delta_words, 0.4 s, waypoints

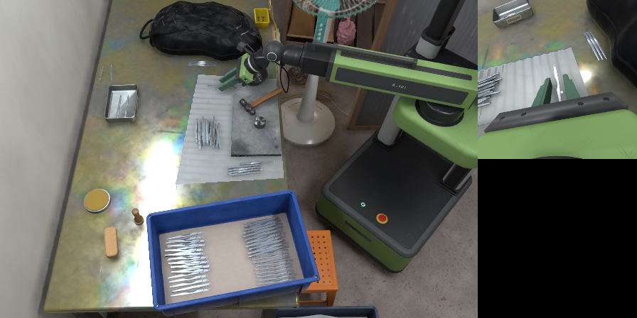R -61 1230 1165, -71 70 8, 11 0 99, 28. Camera 1250, 0 83 56, 100 0 0

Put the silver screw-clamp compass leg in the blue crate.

R left 1 down 1 near 1 tipaway 0 close 8
